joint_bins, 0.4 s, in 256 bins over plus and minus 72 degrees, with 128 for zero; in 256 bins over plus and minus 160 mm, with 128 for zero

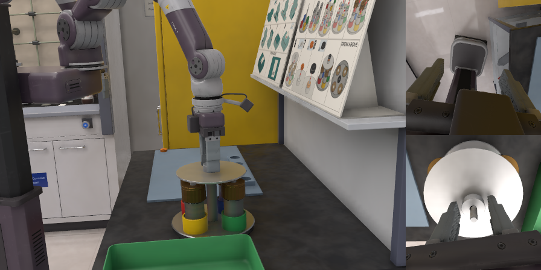R joints 114 54 14 81 0 32 126, -127 -609 154, 0 1 -100, -86 -50 0, 47. L joints -27 33 19 98 0 30 27, 412 4 232, 0 0 -100, 0 -100 0, 94. Torso joints 897. Base. Camera -1024 -873 442, 93 29 -23, 29 -96 -4

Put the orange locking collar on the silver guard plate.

122 110 129 142 128 130 123 127 128 128 128 128 128 128 128 255 128 128 128 128
